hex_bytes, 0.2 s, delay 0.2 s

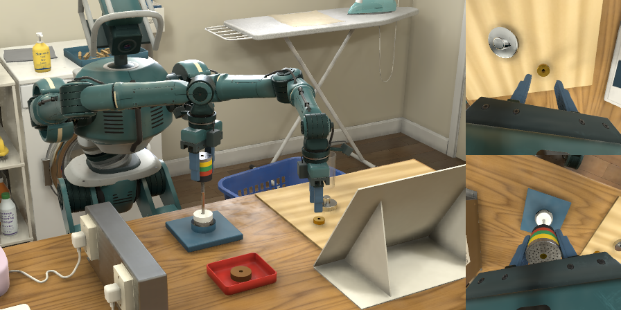R -75 729 1666, -1 100 -1, 55 1 83, 47. L 211 833 1707, 5 100 0, 9 0 -100, 47. Base. Camera 902, 0 38 92, 100 0 0

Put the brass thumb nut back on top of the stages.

800800800800800800A438068098498117D778992D800800800
